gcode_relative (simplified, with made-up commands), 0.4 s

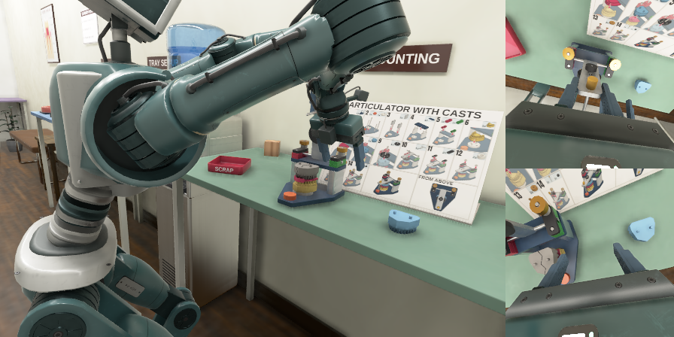R 502 -147 136, 45 14 -88, 28 -96 -1, 84. L 534 -4 241, -2 -1 -100, 41 -91 0, 40. Base. Camera -4 -703 313, 41 87 -28, 91 -42 4

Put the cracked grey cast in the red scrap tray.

T1 G91 G1 X-42.5 Y76.5 Z-16.4 A2.4 B-9.0 C6.2 S84.0
T2 G91 G1 X0.0 Y0.0 Z0.0 A0.0 B0.0 C0.0 S38.7
